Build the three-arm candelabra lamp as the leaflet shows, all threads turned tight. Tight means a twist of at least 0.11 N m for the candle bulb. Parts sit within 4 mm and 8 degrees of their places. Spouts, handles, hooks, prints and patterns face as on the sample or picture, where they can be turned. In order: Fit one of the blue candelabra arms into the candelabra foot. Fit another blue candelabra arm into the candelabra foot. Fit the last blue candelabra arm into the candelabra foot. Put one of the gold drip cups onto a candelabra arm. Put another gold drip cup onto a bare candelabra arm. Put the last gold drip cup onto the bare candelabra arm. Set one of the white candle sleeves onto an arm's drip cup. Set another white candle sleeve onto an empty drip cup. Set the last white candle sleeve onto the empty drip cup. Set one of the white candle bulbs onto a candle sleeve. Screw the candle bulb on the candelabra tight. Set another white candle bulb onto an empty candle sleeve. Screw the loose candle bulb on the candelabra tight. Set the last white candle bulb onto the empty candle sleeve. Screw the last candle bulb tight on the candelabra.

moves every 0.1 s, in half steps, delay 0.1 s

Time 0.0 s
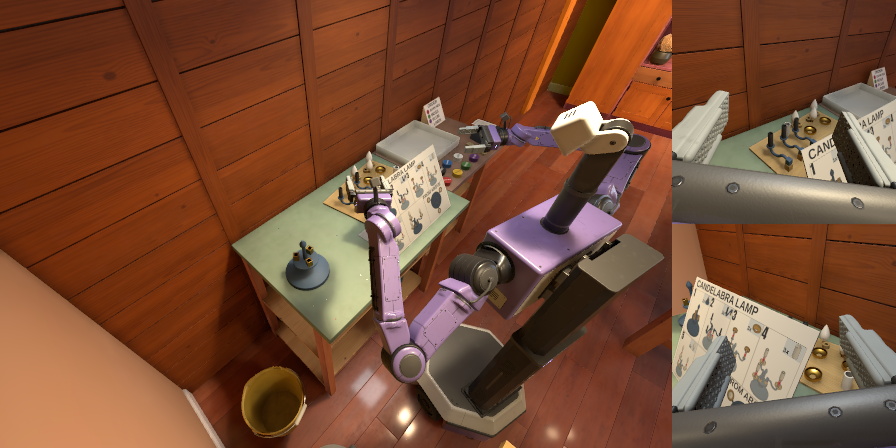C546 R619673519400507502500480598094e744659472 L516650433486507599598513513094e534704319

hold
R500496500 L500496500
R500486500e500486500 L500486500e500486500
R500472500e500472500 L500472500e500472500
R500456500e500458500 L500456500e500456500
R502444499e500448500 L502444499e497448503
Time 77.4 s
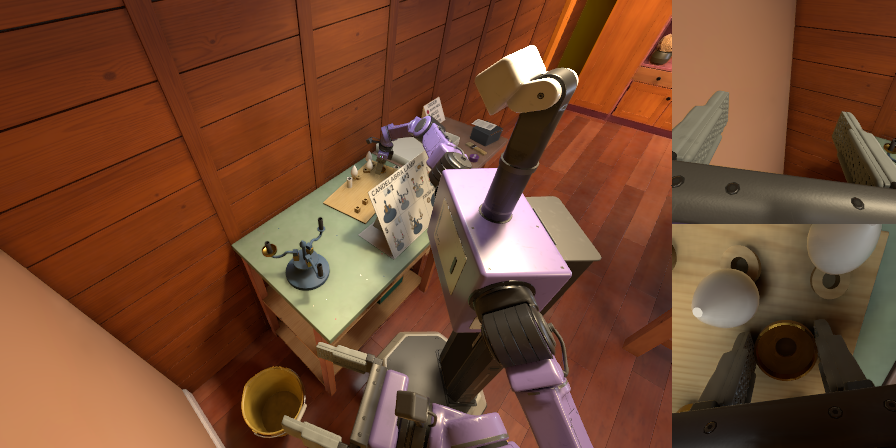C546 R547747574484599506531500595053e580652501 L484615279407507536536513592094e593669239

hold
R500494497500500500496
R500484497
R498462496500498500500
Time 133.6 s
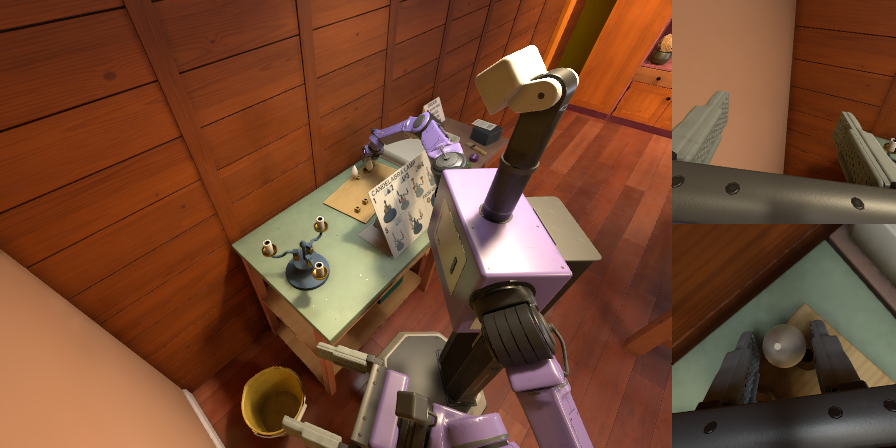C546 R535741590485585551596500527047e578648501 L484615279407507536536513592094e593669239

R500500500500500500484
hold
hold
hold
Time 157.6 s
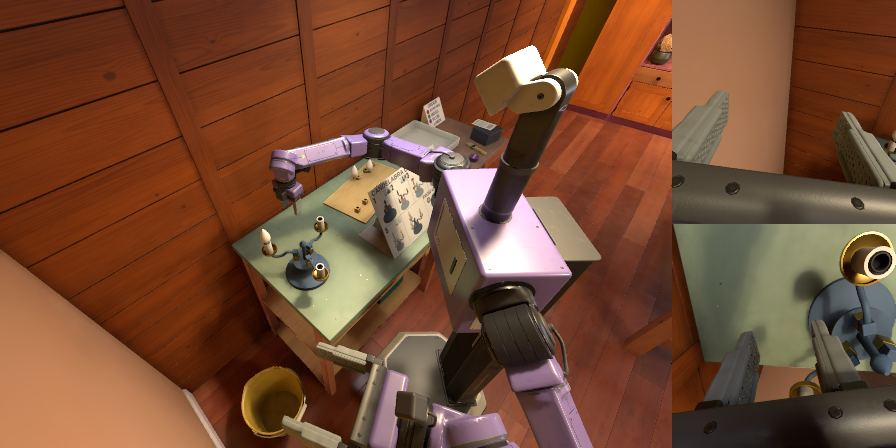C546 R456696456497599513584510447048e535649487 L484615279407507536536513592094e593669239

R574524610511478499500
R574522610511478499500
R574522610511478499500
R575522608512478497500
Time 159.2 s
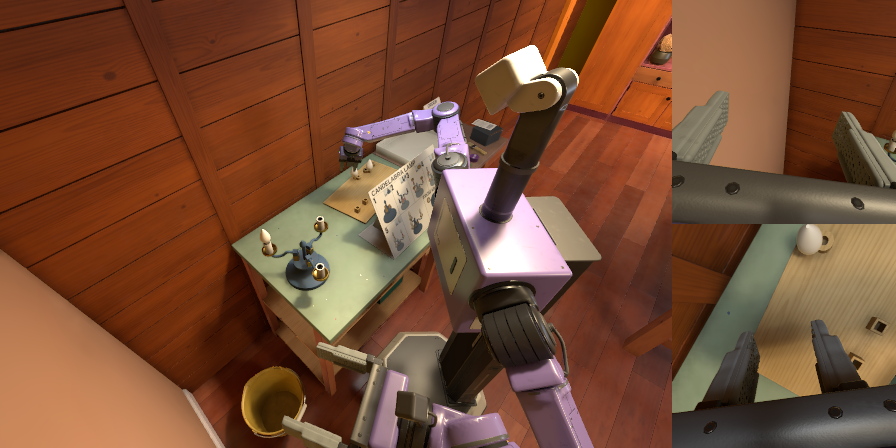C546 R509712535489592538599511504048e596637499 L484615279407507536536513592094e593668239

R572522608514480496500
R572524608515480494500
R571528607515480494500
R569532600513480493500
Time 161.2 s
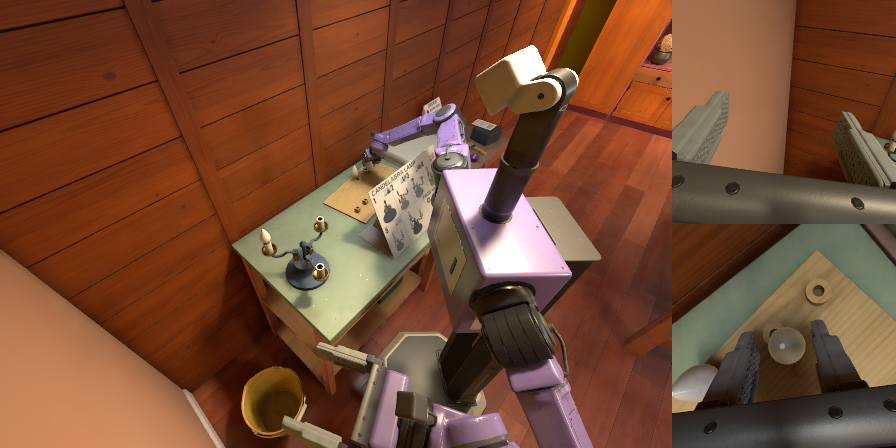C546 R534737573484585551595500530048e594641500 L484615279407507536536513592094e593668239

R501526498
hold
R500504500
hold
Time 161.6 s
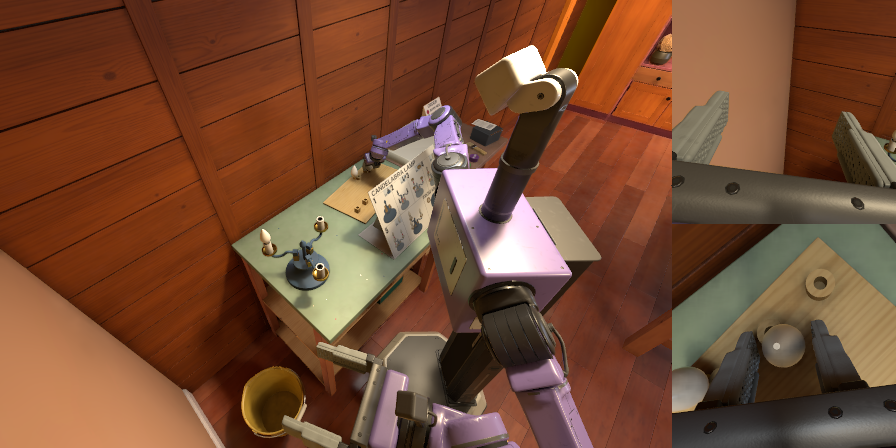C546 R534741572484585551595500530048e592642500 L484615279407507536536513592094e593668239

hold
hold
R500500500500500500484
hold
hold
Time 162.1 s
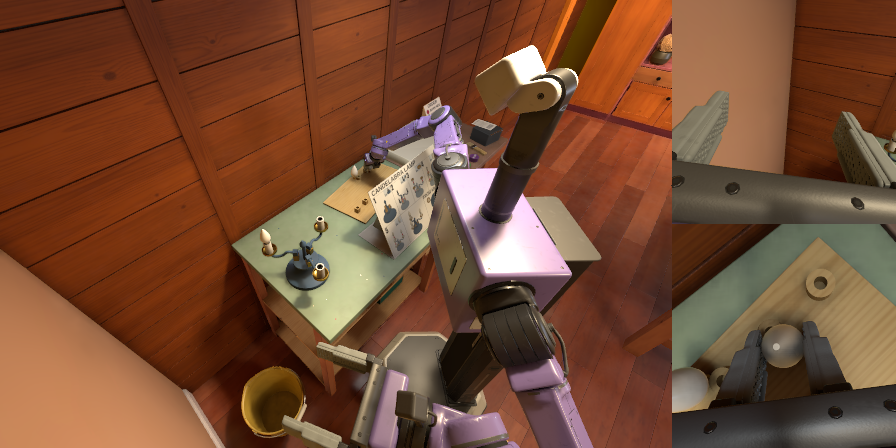C546 R534741572484585551595500530034e592642500 L484615279407507536536513592094e593668239

hold
R500498500500500500497
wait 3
R500494500500500500496
R500486497
R498468493500498500500
R492454484500496500500
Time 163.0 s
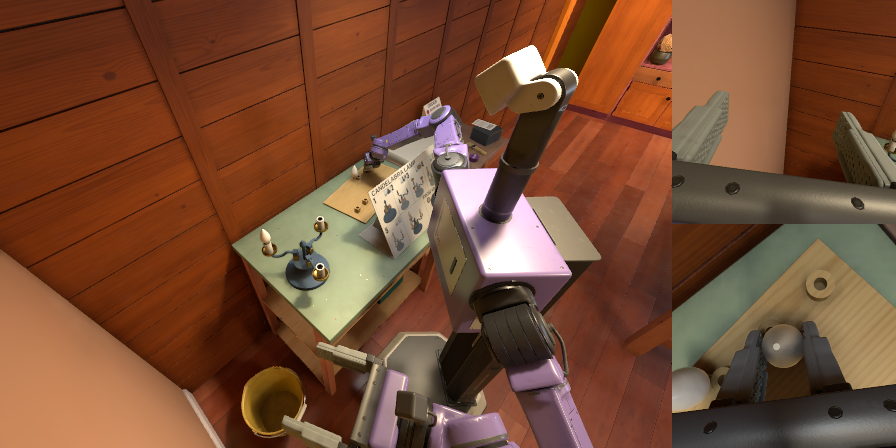C546 R534739572484585551595500530034e594641500 L484615279407507535536513592094e593668239

R485440465500490500500
R474434443500484500500
R461436418500478500500
R451444400498474499500
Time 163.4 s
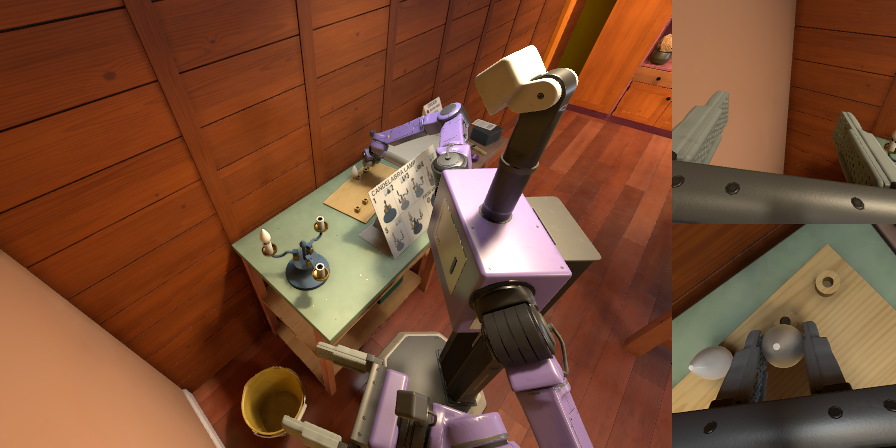C546 R531729565480585550593500537034e602637498 L484615279407507535536513592094e593668239

R446452388498470499500e528474487
R445456382499470502500e519476489
R442460380499470502500
R443460378499470502500
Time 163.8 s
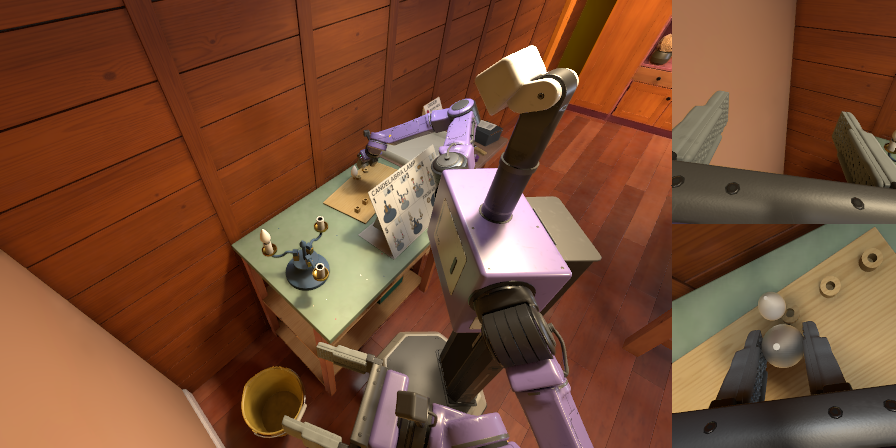C546 R521719545472585545585500553034e607633495 L484615279407507535536513592094e593668239

R443460378498470499500
R445462380498470499500
R443462378500470500500e490494503
R443462378500470500500e482496506
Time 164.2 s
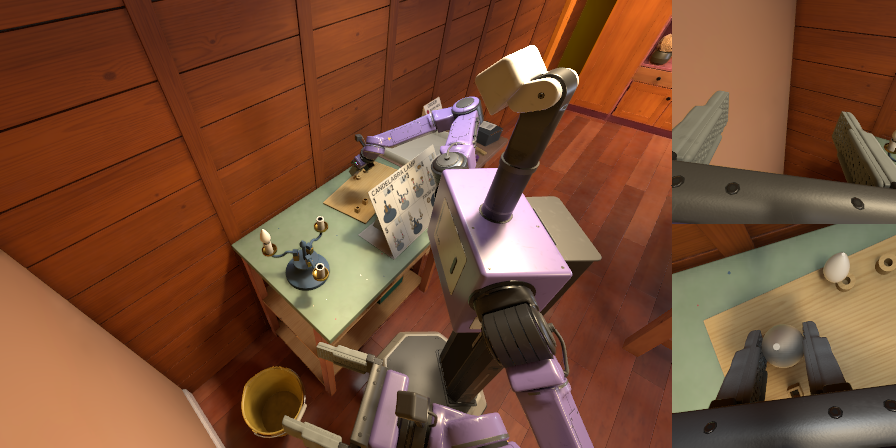C546 R511712523465585539574500567034e607632495 L484615279407507535536513592094e593668239

R445462380500470500500e480500509
R445462380497470500500e470506512
R445462380497470500500
R446462381500472500500
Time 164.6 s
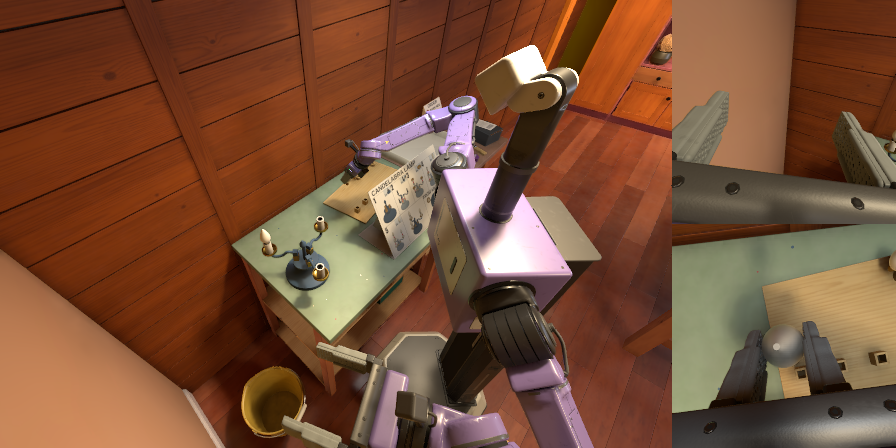C546 R501705501458585532560500580034e602633497 L484615279407507535536513592094e593668239

R446460381500472500500
R445460380500470500500
R445460380499470502500
R445464380499470502500
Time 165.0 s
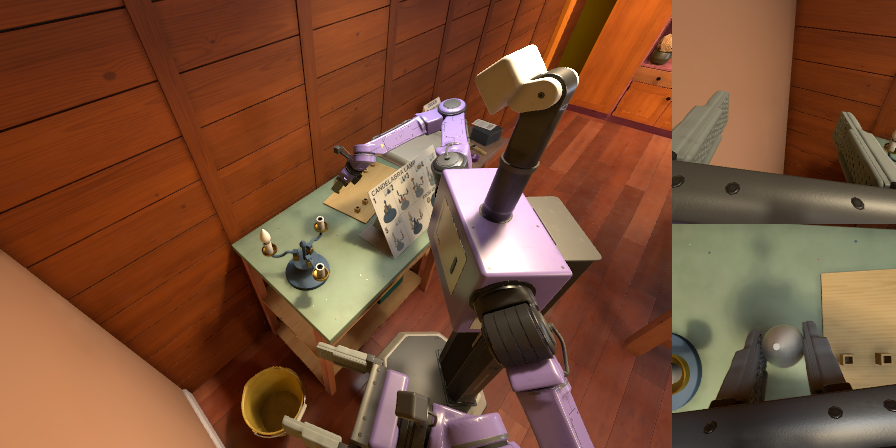C546 R491698479453585524544500590034e591637500 L484615279407507535536513592094e593668239

R446468381500472500500
R448474382500472500500
R454486394500474500500
R460498412500478500500
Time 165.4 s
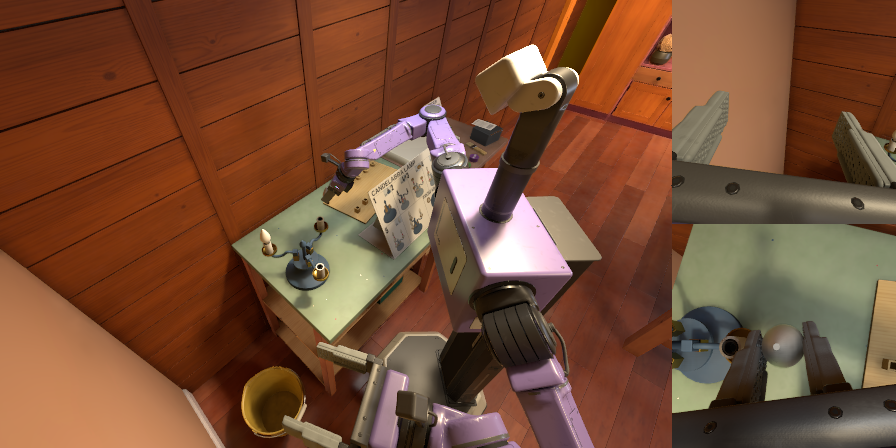C546 R481692456449585514526500597034e573643501 L484615279407507535536513592094e593668239

R473506440499484502500
R486510463499490502500
hold
hold
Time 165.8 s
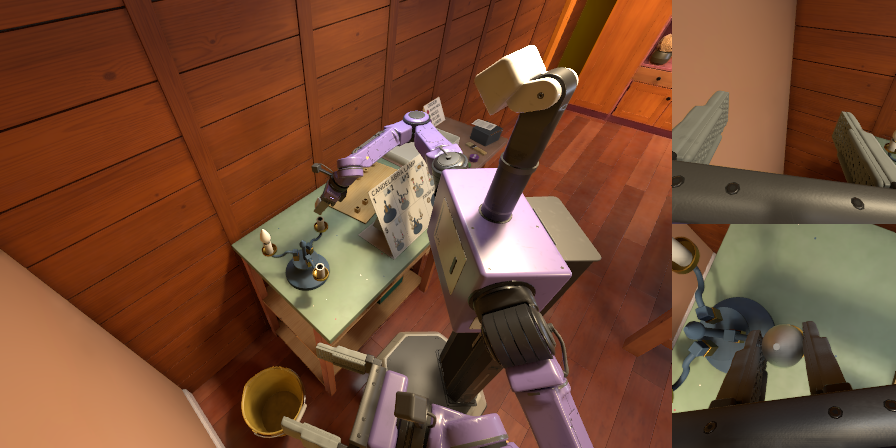C546 R477694447448585510518500598034e566646500 L484615279407507535536513592094e593668239

R500500500
hold
hold
R500504500
R500508500
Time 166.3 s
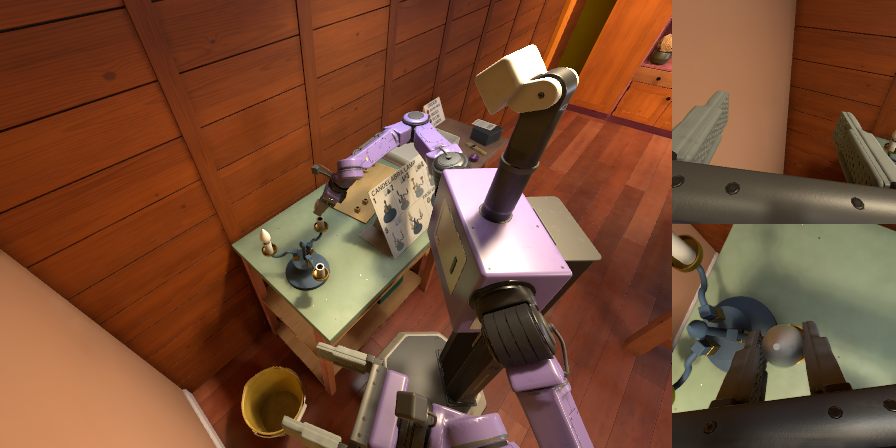C546 R477694447448585510518500598034e566646500 L484615279407507536536513592094e593668239

R500516500500500497500
R500520500
R500524500
R500522500
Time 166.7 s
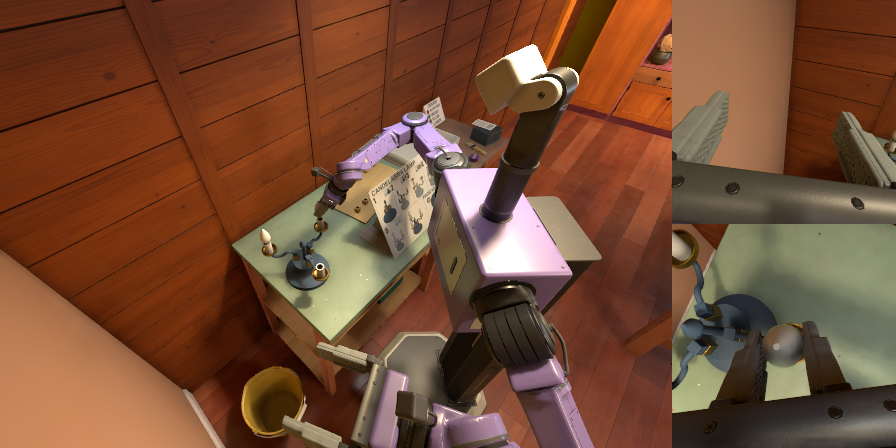C546 R477697447449585509518500598034e565646500 L484615279407507536536513592094e593668239

R500516500
R500510500
hold
hold
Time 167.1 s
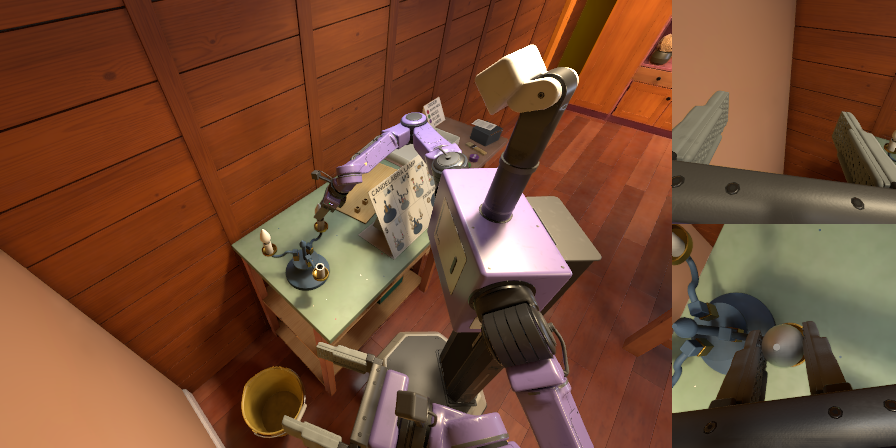C546 R477699447449585509518500598034e565647500 L484615279407507536536513592094e593668239

hold
R500502500498500496516
R500502500497500490500e491510495
R502502501498500480500
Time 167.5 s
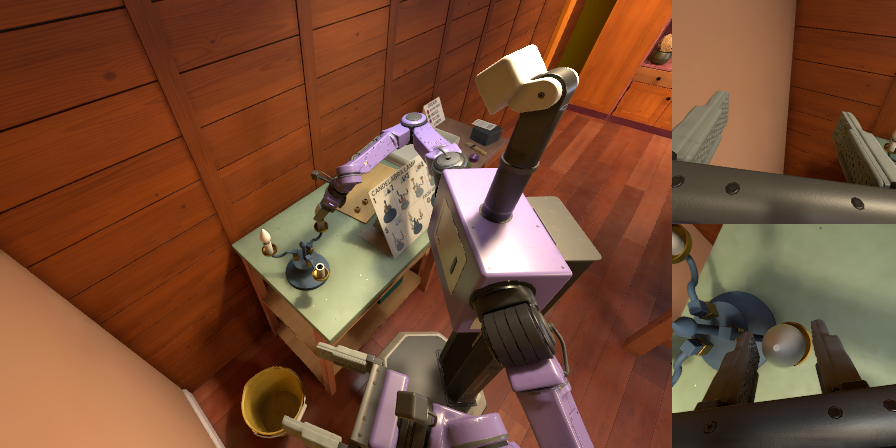C546 R477700447451586509518500598050e565647500 L484615279407507536536513592094e593668239

R502502501495500471500
R503500500493500467500
R501500498493500464500
R504500498493500461500
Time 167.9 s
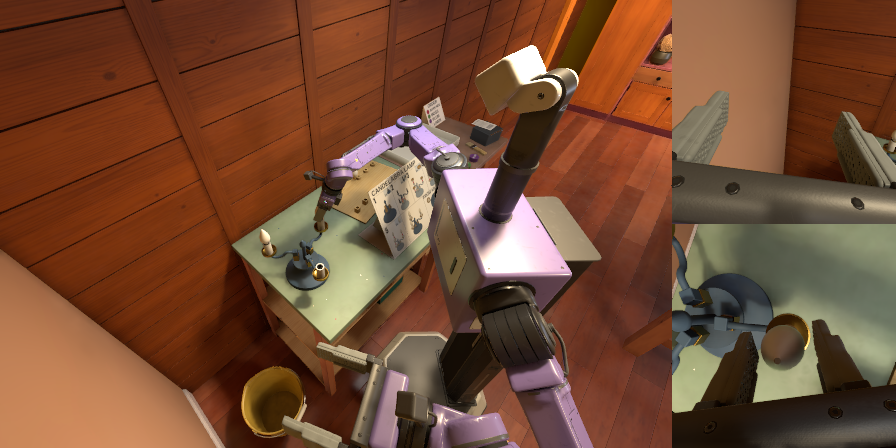C546 R477700447468595506518500598050e559649498 L484615279407507535536513592094e593668239

R503500500493500461500
R503500500493500461500
R503498500495500465500
R504498498496500473500
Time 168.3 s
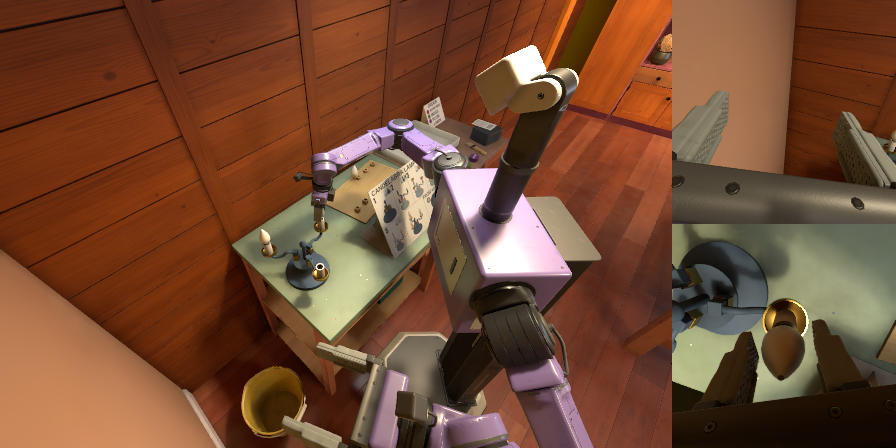C546 R478700447492600501518500598050e550650495 L484615279407507535536513592094e593668239

R504498498496492482500
R503498500500454490500
R502500501501410496500
R500500500500380500500e500496500
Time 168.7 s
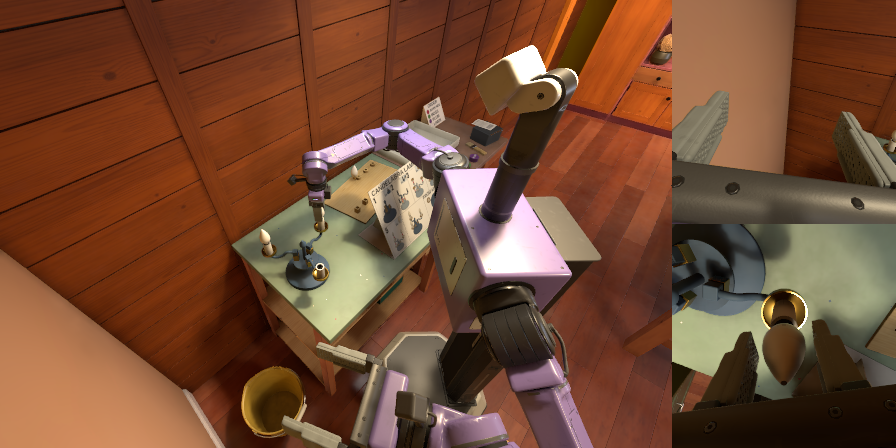C546 R478700447501600500493500600050e547649494 L484615279407507535536513592094e593668239

R500500500500370500500
R499500502500368500500
R499500502500368500500
R499500502500368500500
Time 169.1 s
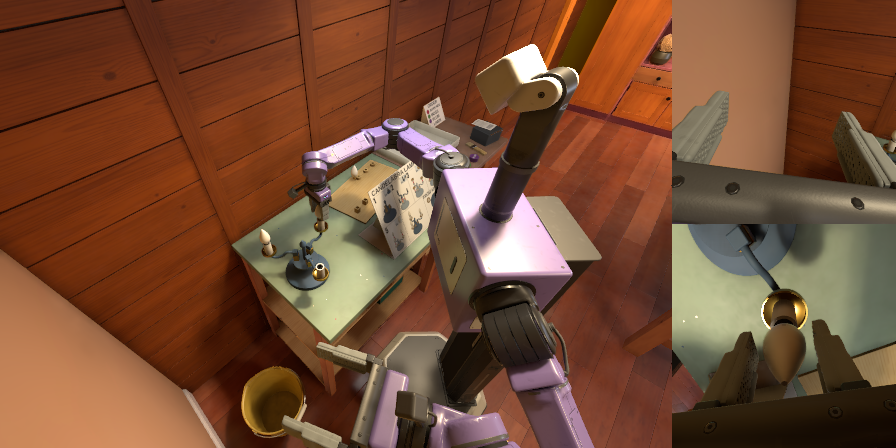C546 R478700447500600500422500563050e547647494 L484615279407507536536513592094e593668239

R500500500500368500500
R500500500500368500500e502494501
R500500500500368500500
R500500500500368500500
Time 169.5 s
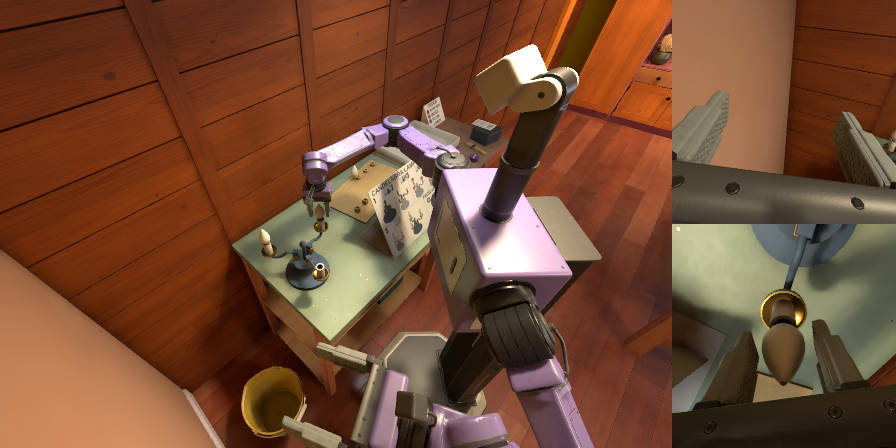C546 R478700447500600501401500485050e547645494 L484615279407507536536513592094e593668239

R500498500500368500500
R500500500500368500500
R500500500500374500500e500494503
R500500500500414500500
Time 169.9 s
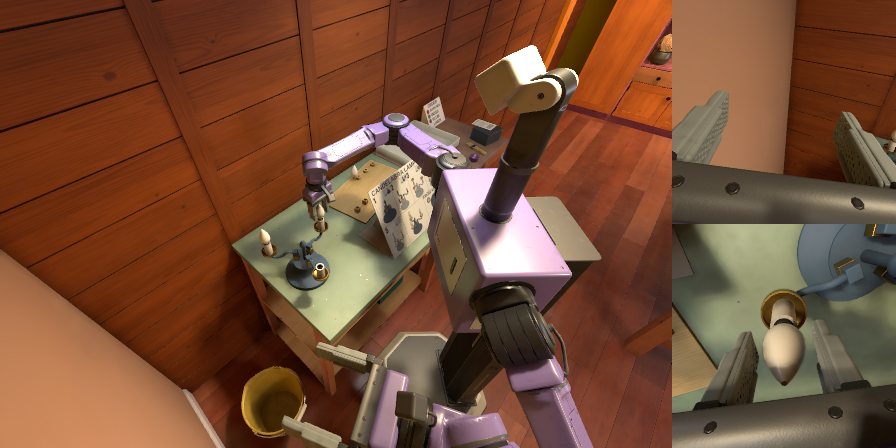C546 R478700447499600500443500418050e548643494 L484615279407507536536513592094e593668239

R500500500500458500500
hold
hold
hold
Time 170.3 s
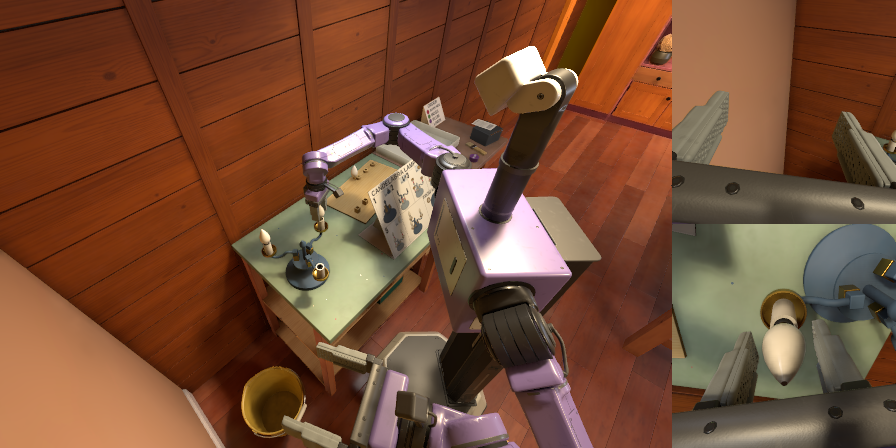C546 R478700447499600500460500408050e548643494 L484615279407507536536513592094e593669239

R500500500500546500481
R500500500500592500500
R500500500500624500500
R500500500498632499500e500514500 Le499500502
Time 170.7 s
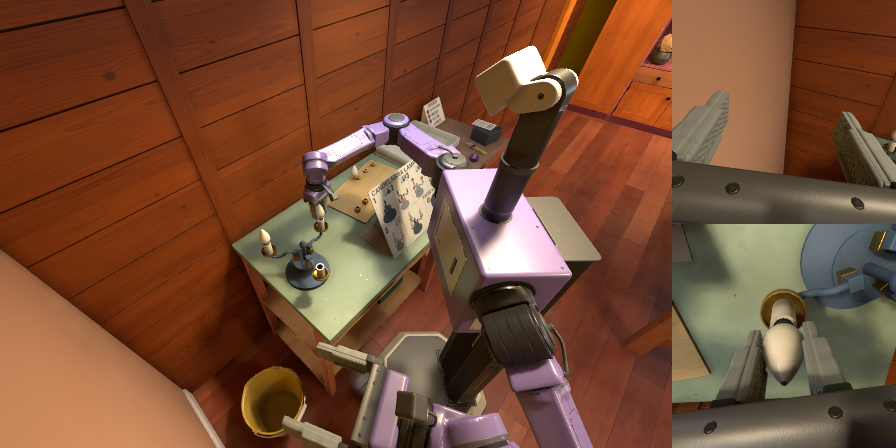C546 R478700447499600500424500435034e547644494 L484615279407507536536513592094e593669239

R500500500498632499500
R500500500497632500500
R500500500499632502500
R501500498499632502500
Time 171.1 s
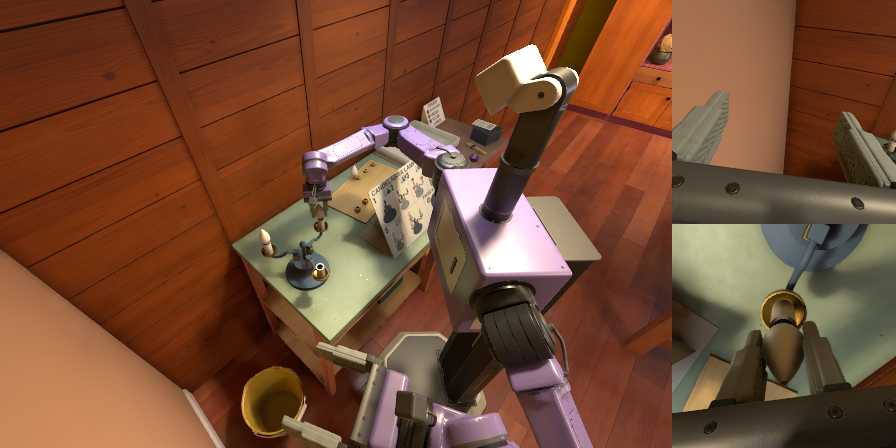C546 R478700447500600500401500512034e548646494 L484615279407507536536513592094e592669239

R500500500500632500500e498512499
R498500499498632499500
R498500499497632500500
R498500499499632502500
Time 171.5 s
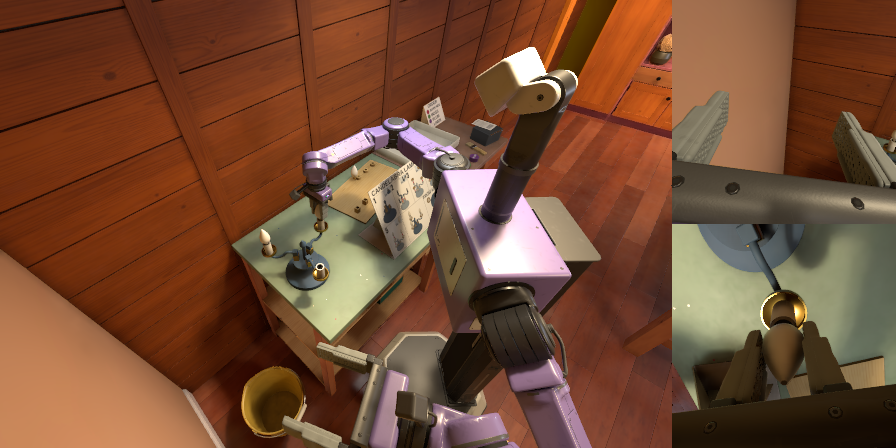C546 R478700447500600500442500581034e548648494 L484615279407507535536513592094e592669239

R501500498499632502500e501514498
R501500498498632499500
R500500500497632500500
R500500500497632500500
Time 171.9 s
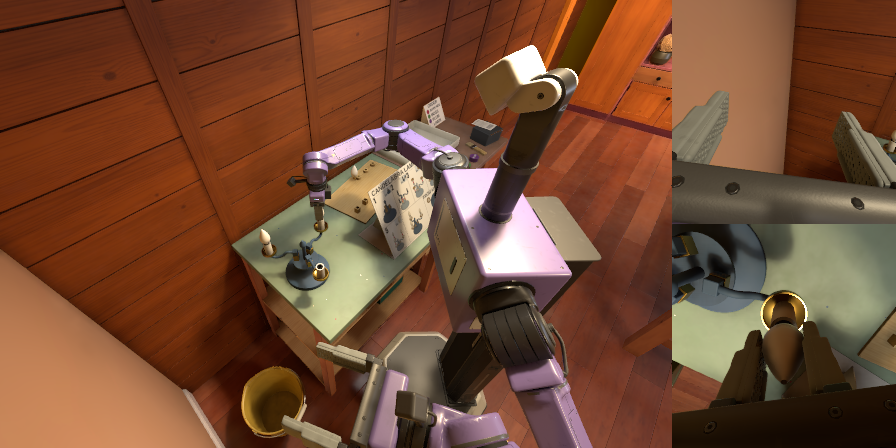C546 R478700447499600500521500598034e548650494 L484615279407507536536513592094e592669239

R500500500497632500500
R500500497497634500500e501518498
R500498497497634500500
R498498499498632503500
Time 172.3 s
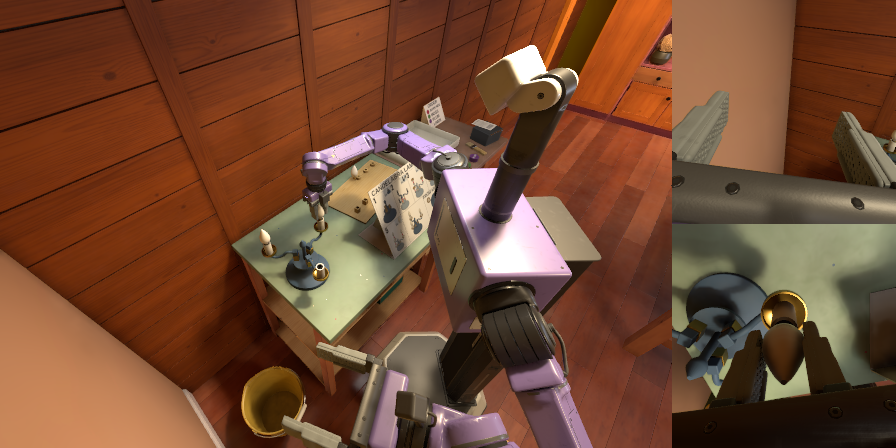C546 R478700447500600500587500550034e547652494 L484615279407507536536513592094e592669239

R498500499499632502500
R500500500499632502500
R500500500499632502500
R500500500499632502500e500516497
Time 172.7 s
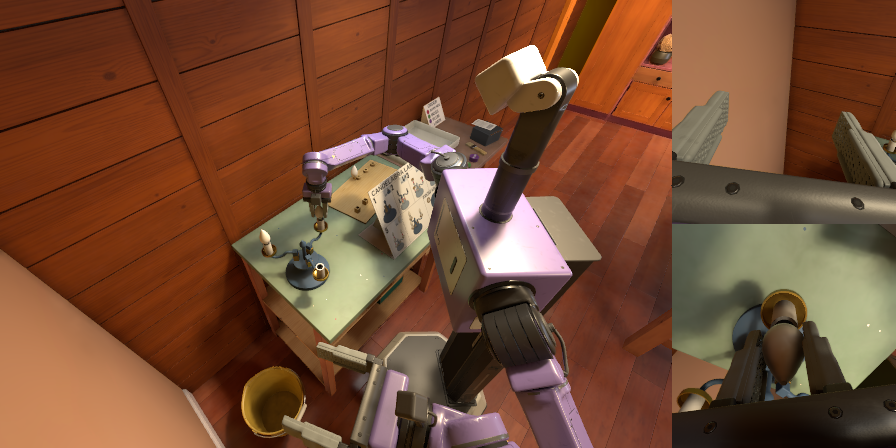C546 R478700447499600500595501470034e548654494 L484615279407507536536513592094e592669239

R500500500499632502500
R500500500499624502500
R500500500500586500500
R500500500500542500500
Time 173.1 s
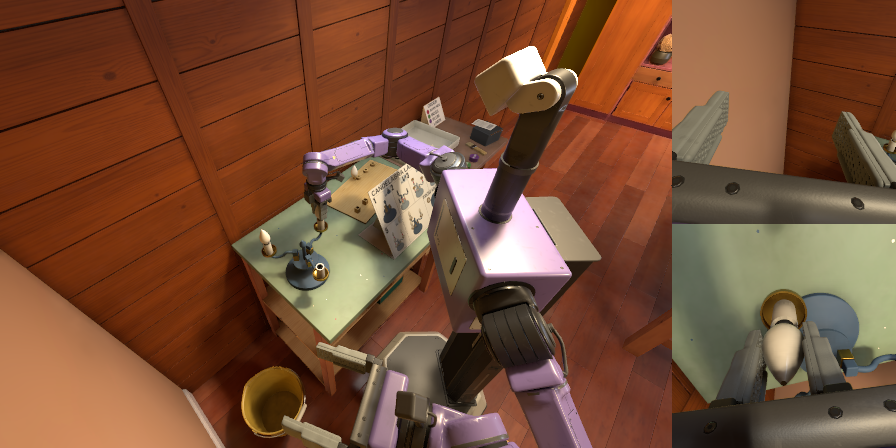C546 R478700447499600500550501413034e548657493 L484615279407507535536513592094e592669239

hold
R500500500500502500500
hold
R500500500500492500510
R500500500500454500500
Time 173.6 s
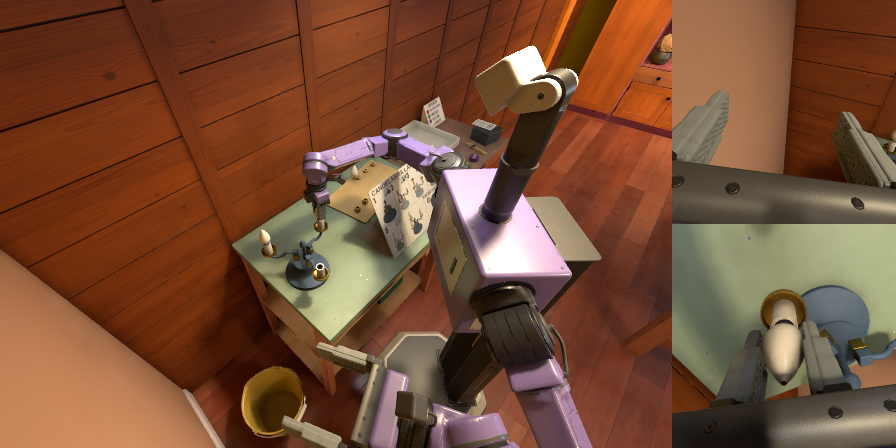C546 R478700447499600500545501411034e547657493 L484615279407507536536513592094e592669239

R500500500500410500500e502494501
R500500500500380500500
R500500500502370501500
R500500500502368501500
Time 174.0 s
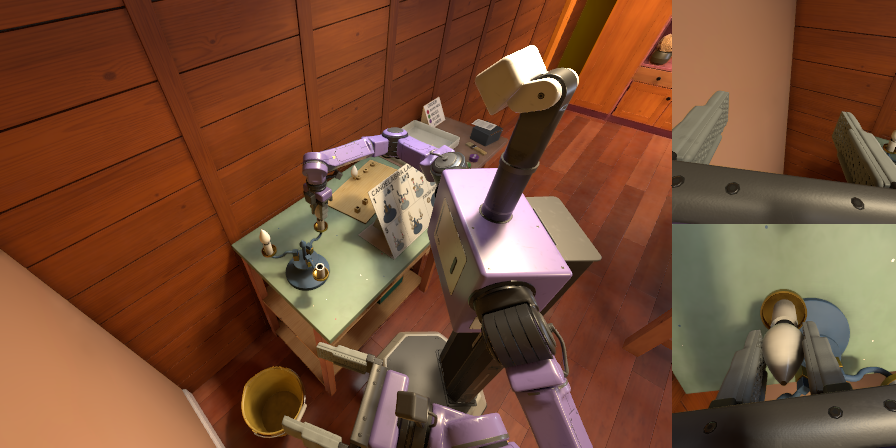C546 R478700447499600500585501448044e548655493 L484615279407507536536513592094e592669239

R500498500502368501500
R500498500503368500500
R500500500503368500500e497490500
R500500500501368498500
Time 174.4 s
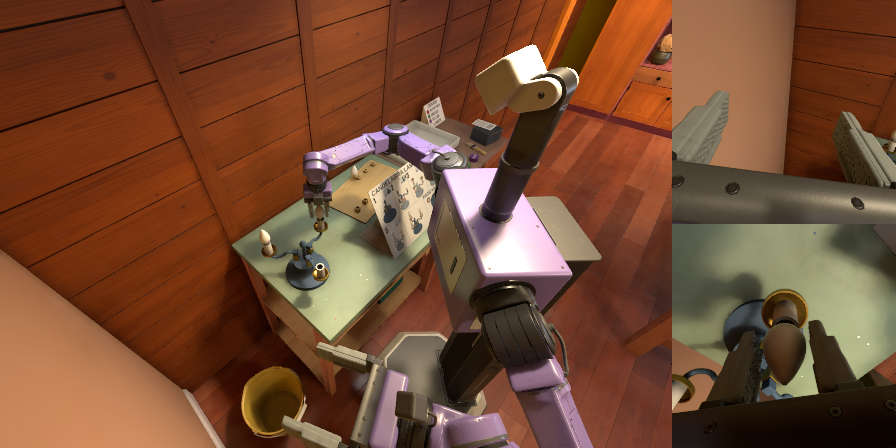C546 R478700447499600500596501528044e548652494 L484615279407507536536513592094e592669239

R500500500500368500500
R500498500500368500500
R503500500502368501500
R502500501502368501500e500494500
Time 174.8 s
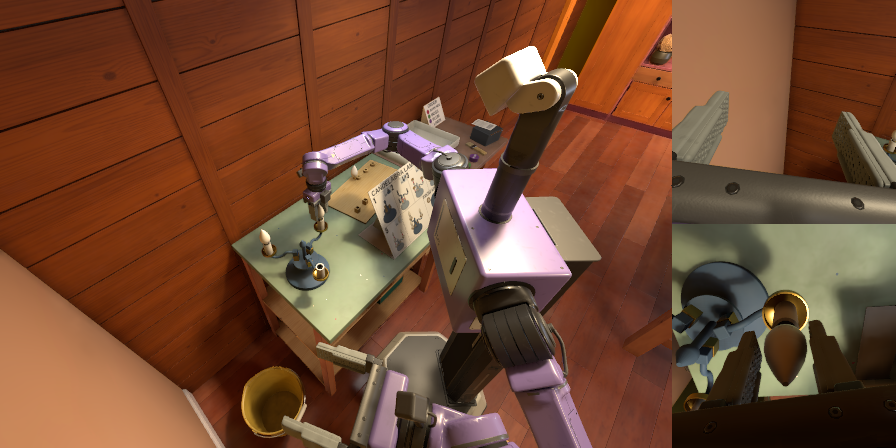C546 R478700447499600500535501594044e548650494 L484615279407507535536513592094e592669239

R500500500500368500500
R500500500501368498500
R500500500500368500500
R500500500502368501500
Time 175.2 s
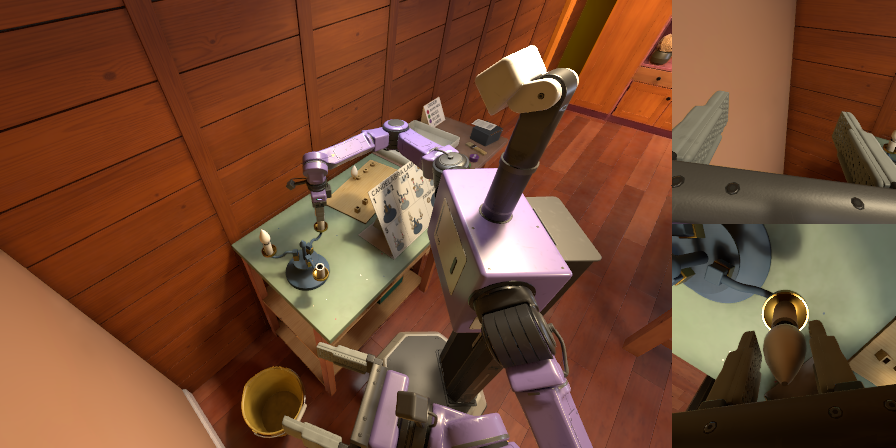C546 R478700447500600500464500593044e548648494 L484615279407507536536513592094e592669239

R500500500502368501500
R500498500502368501500e500494500
R500498500500376500500
R500500500501414498500
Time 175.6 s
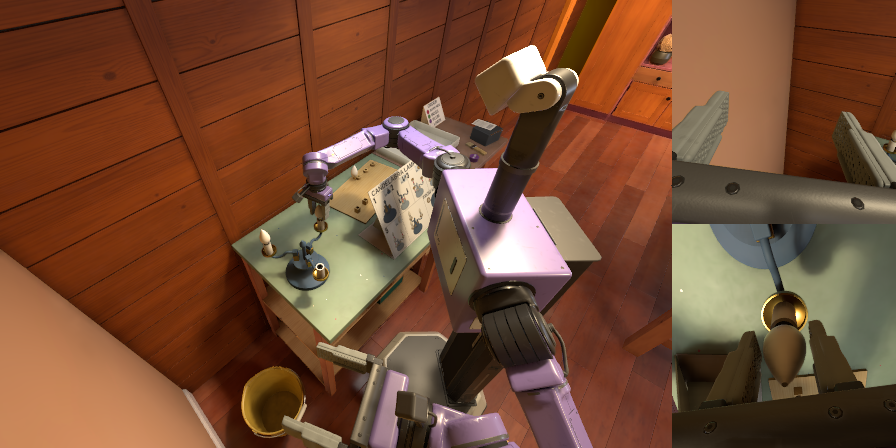C546 R478700447499600500407499536044e548646494 L484615279407507536536513592094e592669239

R500500500501458498500
R500500500500488500500
hold
hold
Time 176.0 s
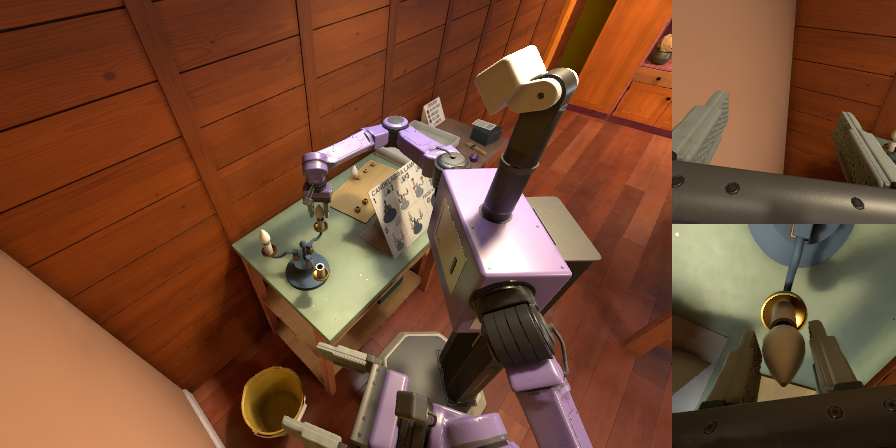C546 R478700447499600500400499509044e548646494 L484615279407507536536513592094e592669239

R502500501500546500487
R500500500500592500500
R500500500500624500500
R500500500500632500500e498512499
